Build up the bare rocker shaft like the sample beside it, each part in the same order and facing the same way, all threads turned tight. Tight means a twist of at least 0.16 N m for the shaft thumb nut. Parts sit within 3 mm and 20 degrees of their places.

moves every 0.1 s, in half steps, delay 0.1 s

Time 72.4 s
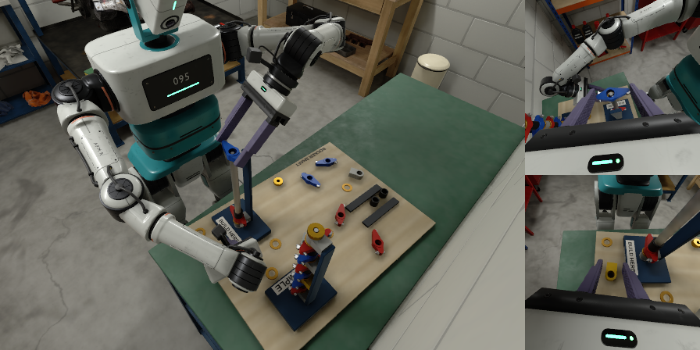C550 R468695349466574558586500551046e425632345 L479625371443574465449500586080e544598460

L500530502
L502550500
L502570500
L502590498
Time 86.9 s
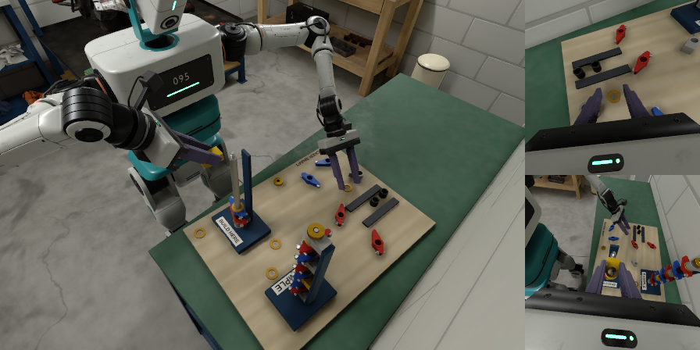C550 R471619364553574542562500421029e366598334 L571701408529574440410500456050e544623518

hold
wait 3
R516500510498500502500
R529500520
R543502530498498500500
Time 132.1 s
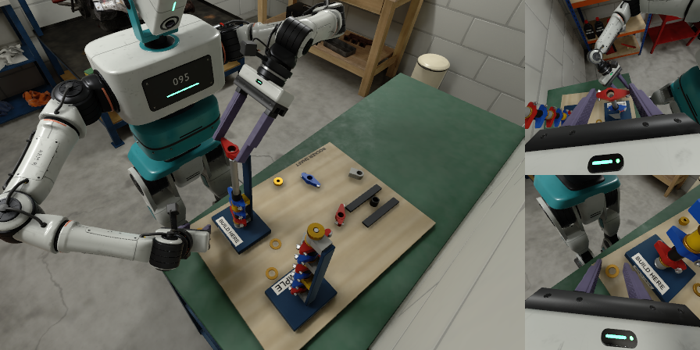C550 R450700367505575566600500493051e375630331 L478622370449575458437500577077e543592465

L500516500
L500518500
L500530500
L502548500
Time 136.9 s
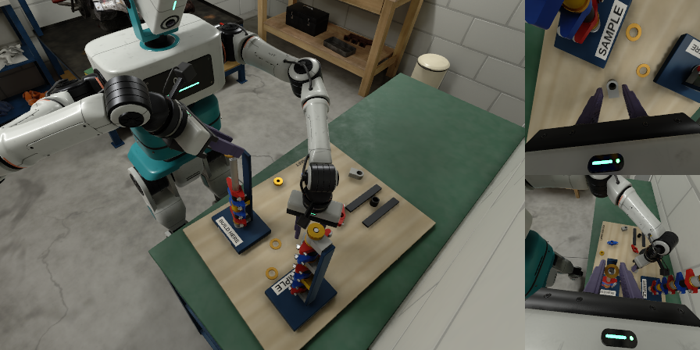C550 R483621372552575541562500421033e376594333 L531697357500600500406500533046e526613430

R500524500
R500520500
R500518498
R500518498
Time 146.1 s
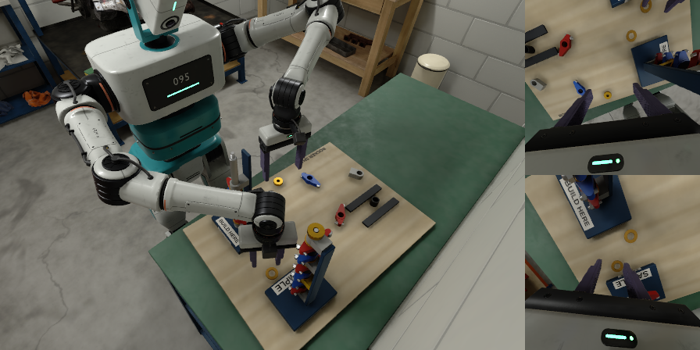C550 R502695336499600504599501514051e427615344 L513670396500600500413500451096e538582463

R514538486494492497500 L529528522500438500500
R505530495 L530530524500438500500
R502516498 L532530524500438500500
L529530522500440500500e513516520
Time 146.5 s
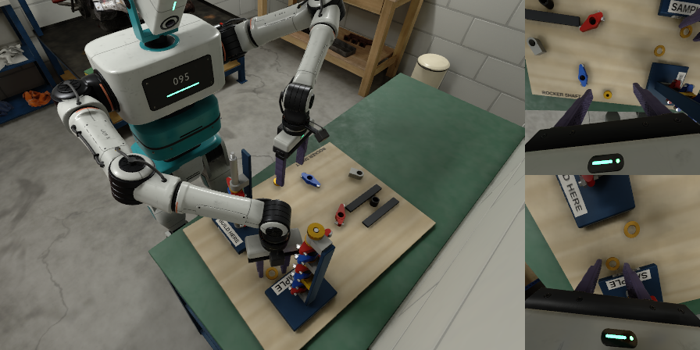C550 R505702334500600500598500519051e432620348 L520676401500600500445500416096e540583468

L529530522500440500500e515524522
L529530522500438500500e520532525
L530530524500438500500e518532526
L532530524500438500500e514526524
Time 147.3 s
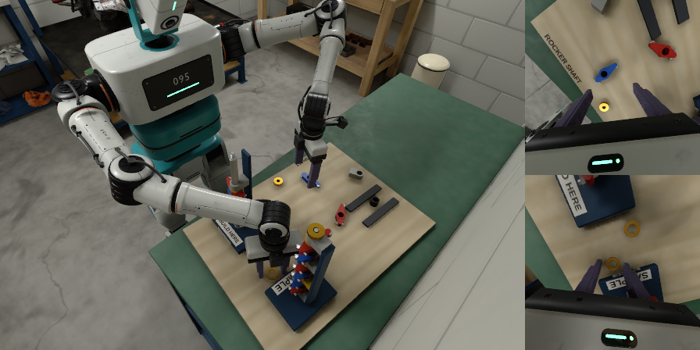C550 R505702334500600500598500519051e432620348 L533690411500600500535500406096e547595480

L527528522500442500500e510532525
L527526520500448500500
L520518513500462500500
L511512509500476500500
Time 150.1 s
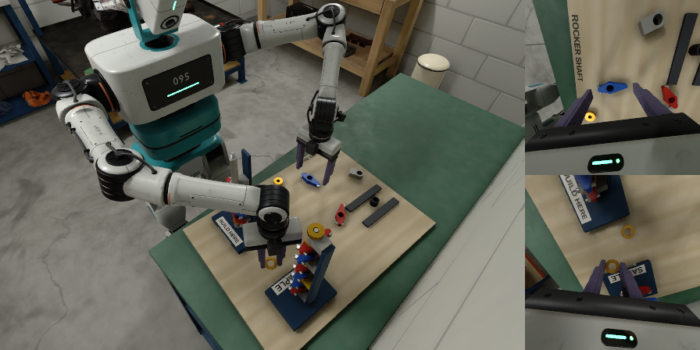C550 R503688336501600499599500514033e428612345 L540696417500600500575500434096e549601486

R455392537502526502500
R452392535502526502500
R450392533502528502500
R450392533502528502500
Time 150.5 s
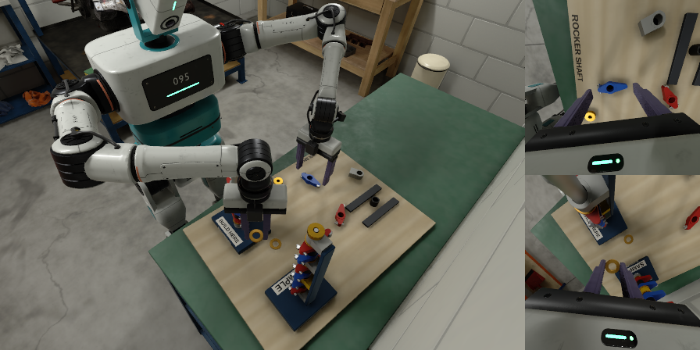C550 R493665344500600500600500496033e418597341 L540696417500600500575500434096e549601486

R453394539500528500500
R458394544500526500500
R462396548502524502500e476442519
R470404549502520502500
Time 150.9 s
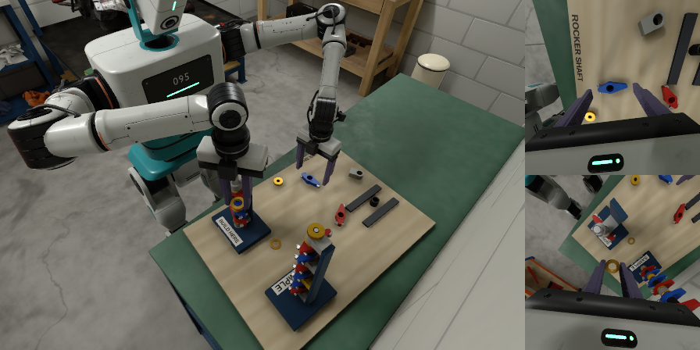C550 R483642352501600499597499475033e408585342 L540696417500600500575500434096e549601486

R478418547500516502500
R485442534500510502500
R491464521500506500500
R497484508502504500500
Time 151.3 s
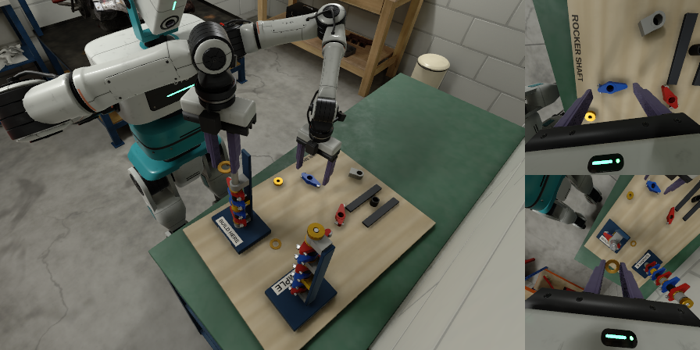C550 R477624361500600500593500464033e406575346 L540696417500600500575500434096e549601486

R500496502
hold
hold
hold
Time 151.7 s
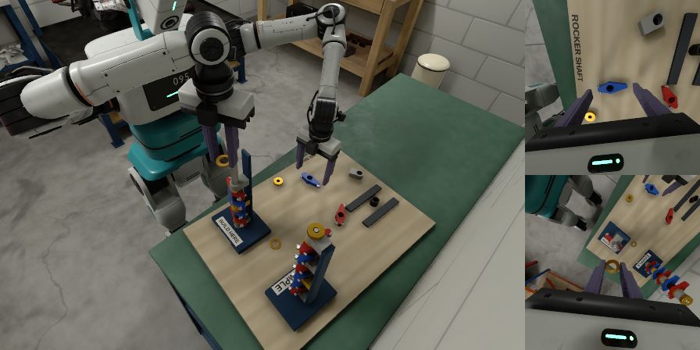C550 R477622363500600500592500462033e406575347 L540696417500600500575500434096e549601486

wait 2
R506502517
R515502534498498500500
R520502540
R517504538500500500500
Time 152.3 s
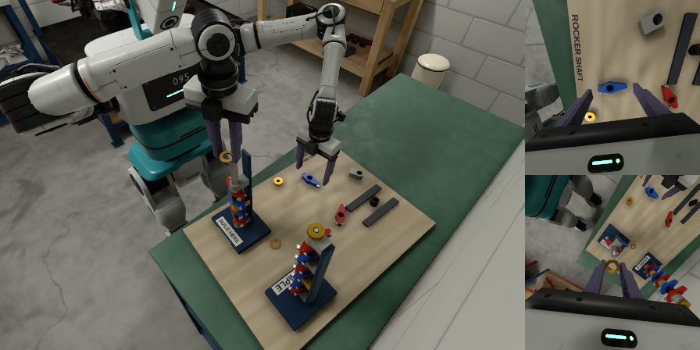C550 R479622367500600499593500463033e408574348 L540696417500600500575500434096e549601486

R509514523
R503522508
R500524498
R500520498
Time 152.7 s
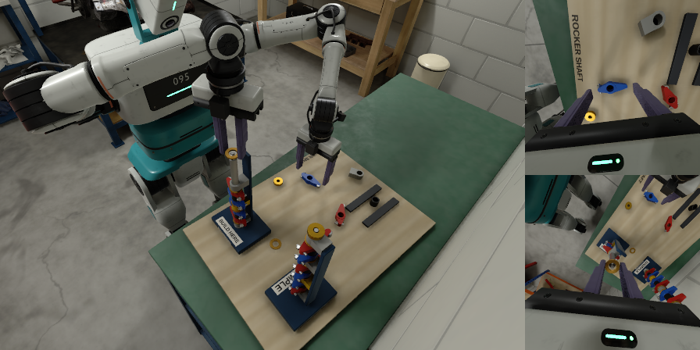C550 R481626371500600500593500462033e411574350 L540696417500600500575500434096e549601486

R500518500
R500518500e498500498
R500530500
R500546500 L500502500
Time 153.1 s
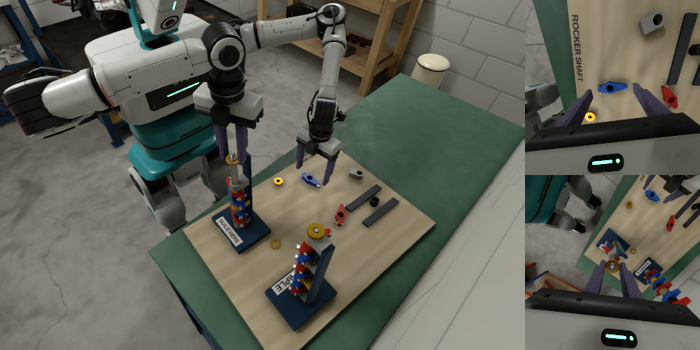C550 R481630371500600500593500462033e411576348 L540696417500600500575500434096e549601486

R500570498 L498516500
R500584500 L498528498
R500572500 L498534500
R500548500 L500530500
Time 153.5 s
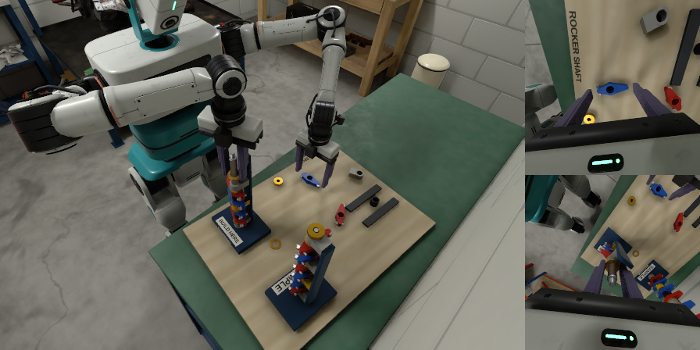C550 R481646371500600500593500462033e411581345 L540700416500600500575500434096e549602485

R500524500 L500520500e504524497
R500510500 L500510500e503518504
Le500508502
Re498496502
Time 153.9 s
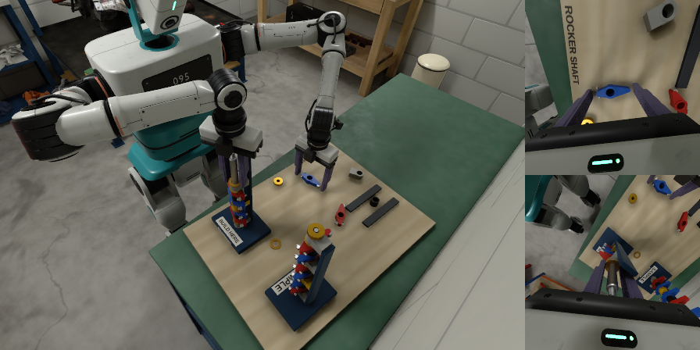C550 R481650371500600500593500462033e411584343 L539704417500600500575500434096e550606484

hold
R500502500500500500514 L502500500500500500460
L502500500502498500460
L500500500502500500460
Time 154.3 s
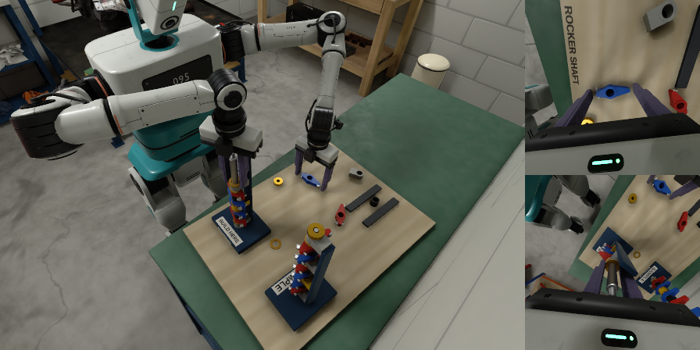C550 R481650371500600500593500462033e411583344 L540704417500600500575500434096e550606484

L500500500500500500500
hold
L500500500500500500460
L500500500500500500490
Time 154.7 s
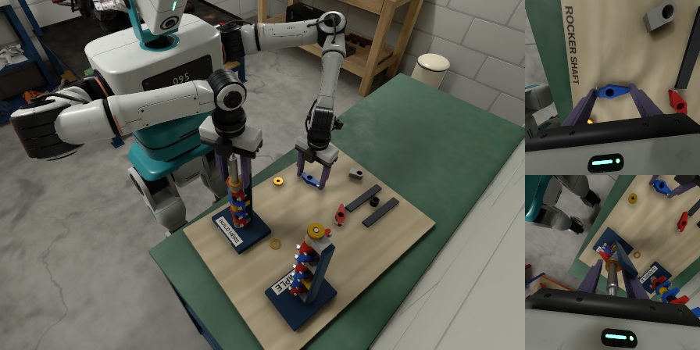C550 R481650371500600500593500462047e411584344 L540704417500600500575500434079e550606484

L500500500500500500490
L500500500500500500490
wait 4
R496494488 L500486500
R490490475 L498468500
R486486456504502499500 L495442497500506500500
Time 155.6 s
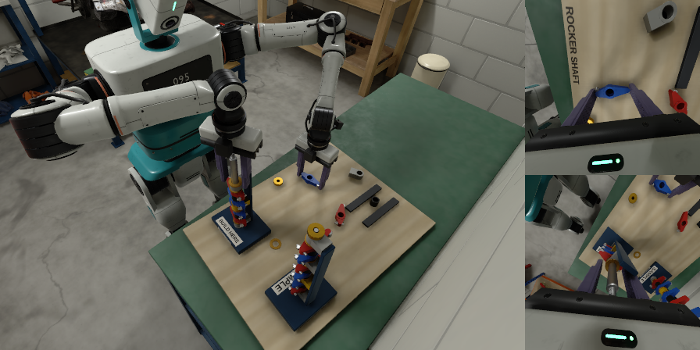C550 R481650370500600500593500462047e410584343 L540703417500600500575500434079e550606484

R483492440508506497496 L487422494500514500500
R497526436519516491500 L470416488500532500500
R518562441530524486500 L455418482500550500500
R537582446537526479500 L449420479502560500500
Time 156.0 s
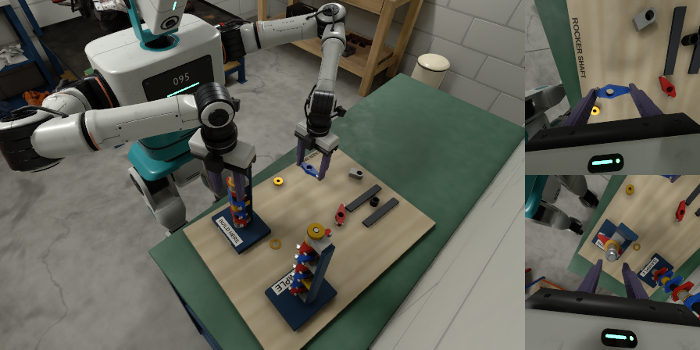C550 R479650359504600507590500457047e403588338 L536688415500600500567500425079e549600486

R552584452540526472500 L447420479502560500500
R564584467542522470500e481590478 L445418482500560500500
R573582486542520468500e496590488 L447418479500560502500
R576582511540520466500e495596495 L451422479500560502500e484466470
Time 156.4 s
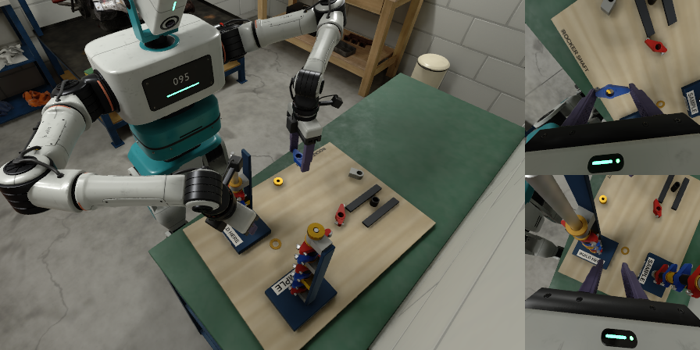C550 R489668349524591535581501441043e397607332 L525670411501600500527500404079e547593482

R573584532537522464500e492602499 L451428479502560500500
R566576541532522467500 L452430476500562500500
R558570540526520470500 L454436476500562500500
R545558530519514477500 L456438476500560502500
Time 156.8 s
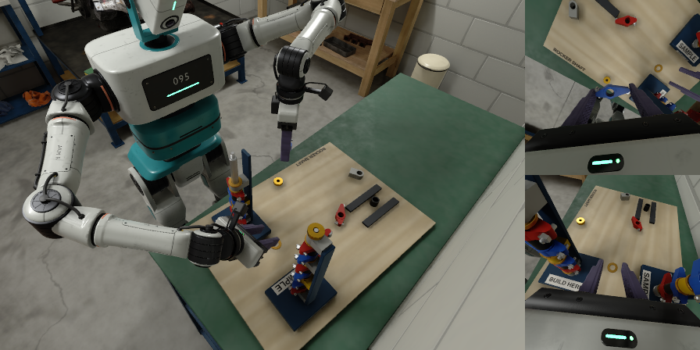C550 R504686354551569551571501429043e397628332 L514654406501600500481500402079e543585475

R525552517512508486500 L458442474500560502500
R511540509 L460446473500560500500
R505530505 L460450473500560500500
R502514502 L462452473500560500500
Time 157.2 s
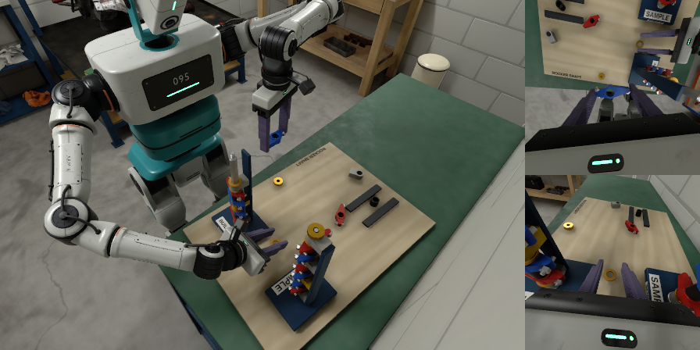C550 R510698358561558554566500425043e397641335 L505641400500600500439501421079e539581466

L466458473500560500500
L470464474500560500500
L474468473500560500500e479492467
L476472473500560500500e479494469
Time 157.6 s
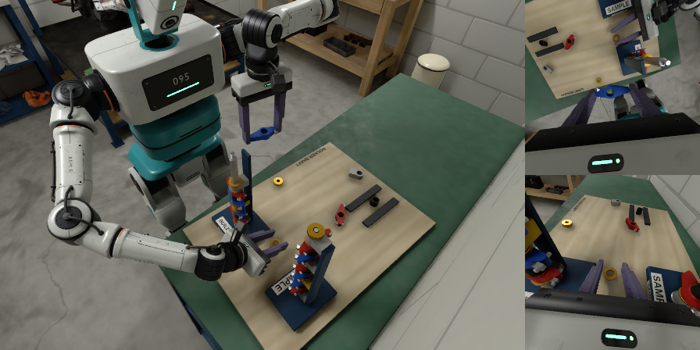C550 R510700358561558554566500425043e398642336 L496631394501600501408501461079e533579455

L476474473500562500500e479498469
L478478473500562502500e478490475
L482482472500560500500e475484479
L484484472498560500500e479492477
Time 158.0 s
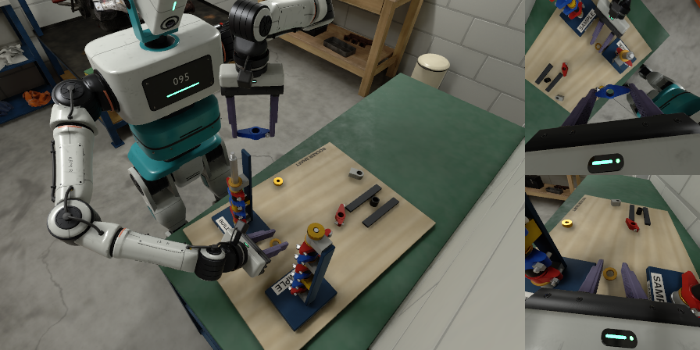C550 R510700358561558554566500425043e398642336 L492626389500600501400500501079e529577450

L484486474500562500500e477492479
L486488474500562500500e475488481
L486490474500560500500e479494479
L486492476500558500500e481498478
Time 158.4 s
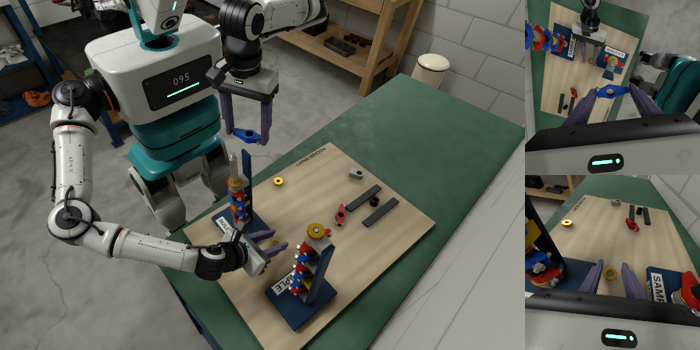C550 R511700358561558554566500425043e398642335 L489623383500600501411500545079e524575445

R500502500 L489494477500554500500e480492487
L494494483498540500500e485492492
L496496488498524500500e491498493
L499498496500512500500
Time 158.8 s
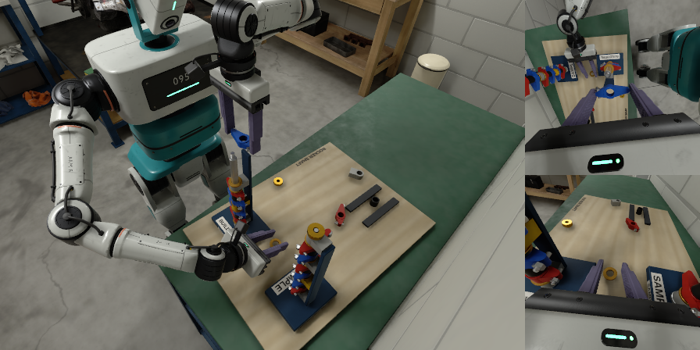C550 R510700358561558554566500425043e398642336 L486621378500600500435500576079e520574442

hold
hold
hold
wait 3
L488498490
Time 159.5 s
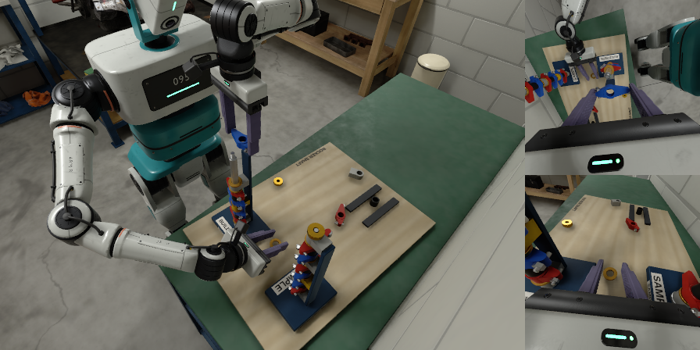C550 R510700358561558554566500425043e398642335 L486621377500600500439500579079e519574441

L477496479
L470498474
L472500476498500500500
L482510486
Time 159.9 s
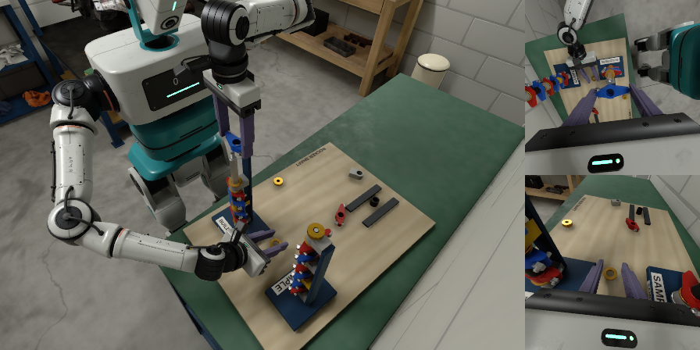C550 R510700358561558554566500425043e398642335 L482621374500600501439500579079e515574437

L494520497
L500524500
L502520500
L500518500
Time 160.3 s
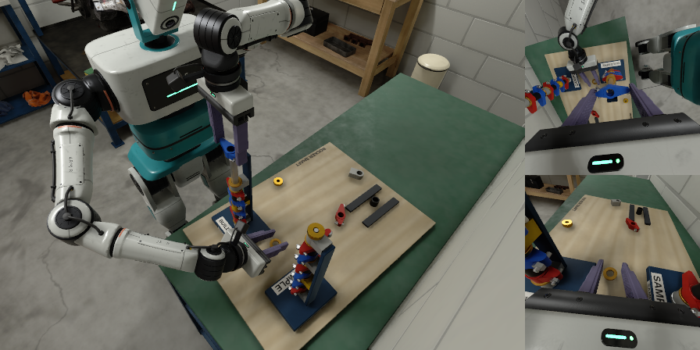C550 R510700358561558554566500425043e398642336 L480625372500600500439500579079e515576436

L500518500
L500528500
L500544500
L498568498
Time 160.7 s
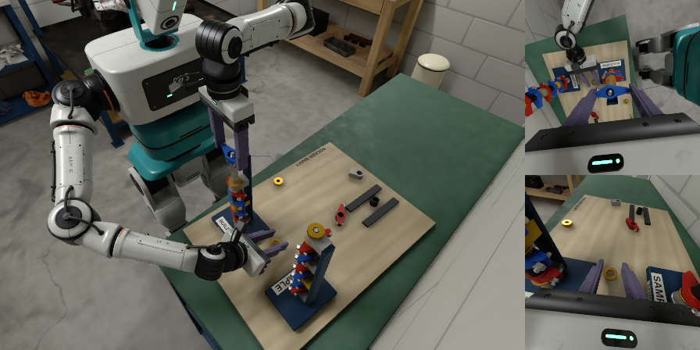C550 R510700358561558554566500425043e398642336 L480629372501600500438501579079e516577436

L498582498
L498568498
L498544498
L498522498
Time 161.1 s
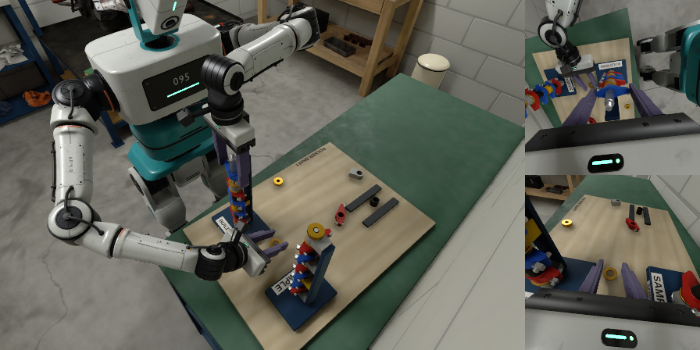C550 R511700358561558554566500425043e398642336 L480644372500600500438500579078e520584435

L498510498500500500513
hold
hold
hold
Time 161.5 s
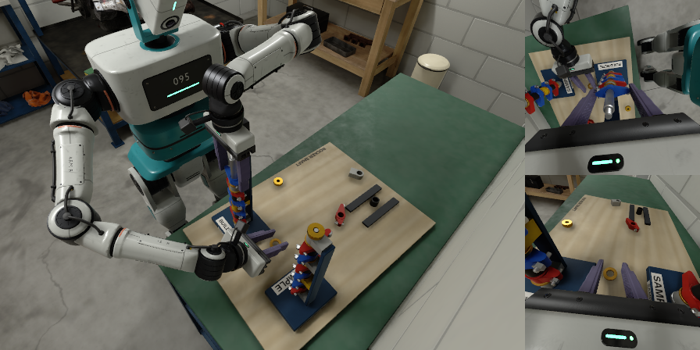C550 R510700358561558554566500425043e398642336 L480648372500600500438500579086e521585434

L502498502
L511496509
L523490517e517490522
L539484531e529488536
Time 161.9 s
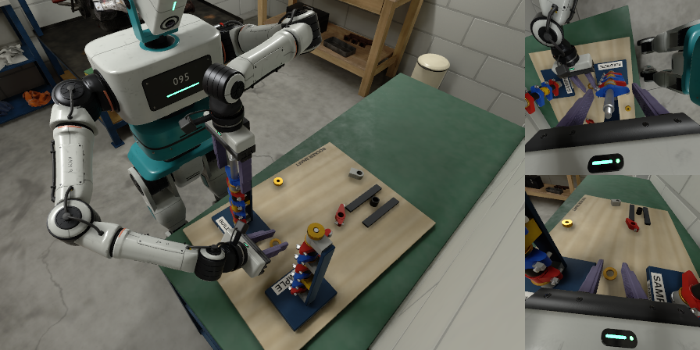C550 R510700358561558554566500425043e398642335 L481647372500600500438500579091e522585435

L556482541e539494549
L570496539500490502500e544502552
L579512531500478502460
L592534523502464500460
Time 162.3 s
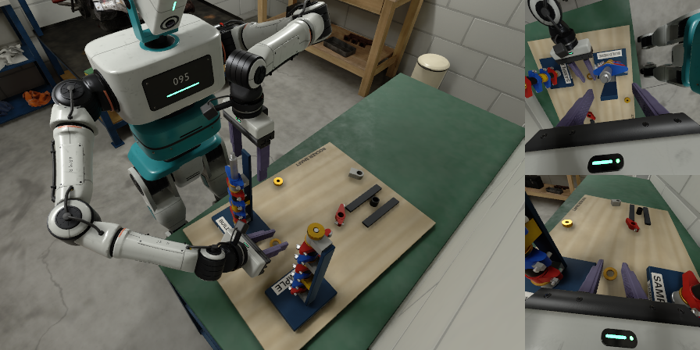C550 R510700358561558554566500425043e398642336 L492645380500600499436500577091e529584445

L602552518502454500460
L605560513500448500500
L607558513500448498460
L605558513500450498478
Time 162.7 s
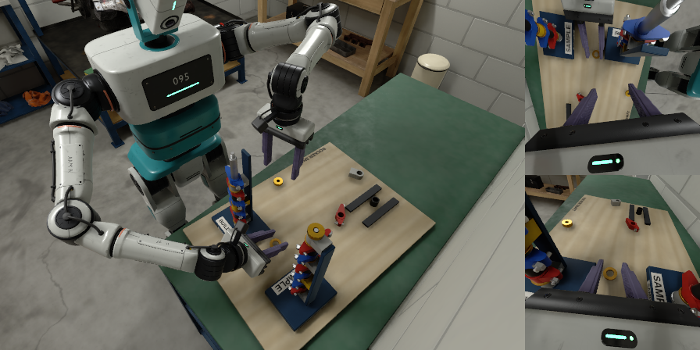C550 R510700358561558554566500425043e398642336 L513655384499600500415499553064e539589455

L605558513500450500500
L605558513500448500500
L605560513500448498500
L605558513500450498500e510522515
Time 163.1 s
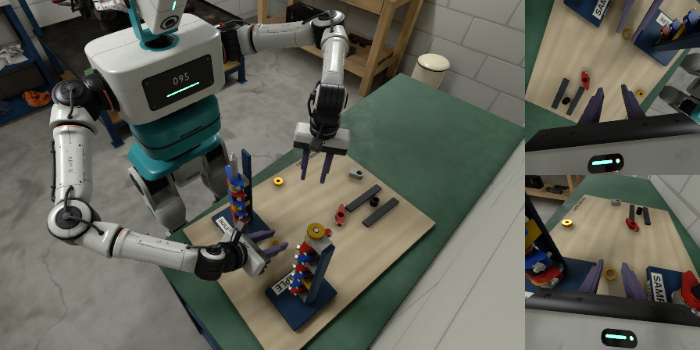C550 R510700358561558554566500425043e398642336 L536667387499600500401499516042e544597462

L605558511500450498500e507524507
L605558511500450498500
L605558513500450498500
L605558513500450498500
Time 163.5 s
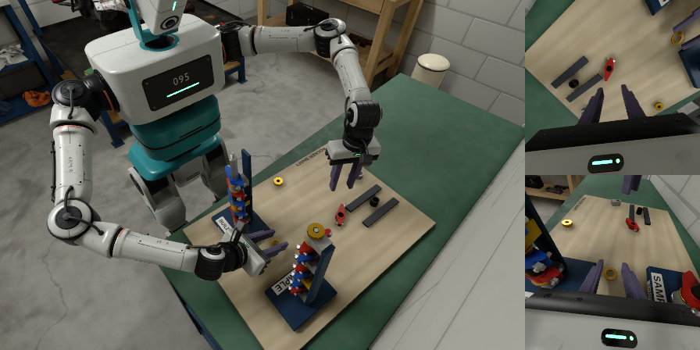C550 R510700358561558554566500425043e398642335 L559680391500600500402500478042e546603464

L601556512500450500500
L586550510500458498500
L572540506500466498500
L549526503498476498500
